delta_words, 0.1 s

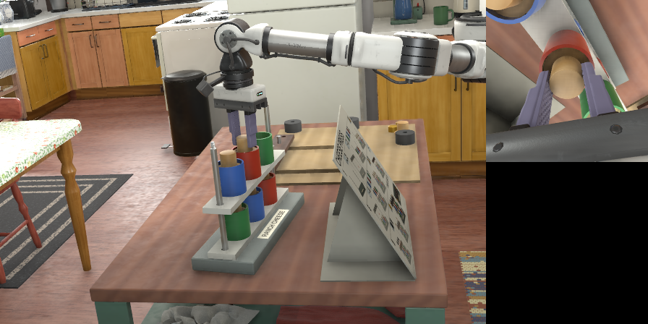R -40 421 1415, 0 100 1, -76 0 65, 32. Base. Camera 1501, -3 31 95, 99 10 0

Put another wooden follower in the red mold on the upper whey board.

R down 4 close 3 B500500500
